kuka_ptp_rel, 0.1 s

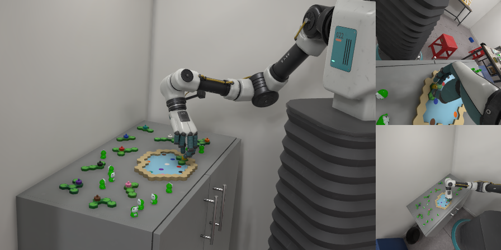R joints 7 39 98 74 -101 -85, 357 -342 40, 1 -5 -100, -13 99 -5, 18, tips 15 30 124, 24 62 125, 6 63 125, -10 41 56, -22 41 51. Torso joints 397. Base. Camera 895 1029 607, -35 -89 -31, -94 34 7

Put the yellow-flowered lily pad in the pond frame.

PTP_REL {A1 -0.45, A2 2.18, A3 -0.51, A4 2.18, A5 1.54, A6 0.59}
GRIP(35.6)
SET_thumb({thumb_x 0.0, thumb_y 1.4, thumb_z 0.0})
SET_index({index_x -0.5, index_y -0.9, index_z 0.0})
SET_middle({middle_x 0.0, middle_y -1.1, middle_z 0.1})
SET_ring({ring_x 0.0, ring_y -0.1, ring_z 1.7})
SET_little({little_x 0.4, little_y -0.1, little_z 1.5})
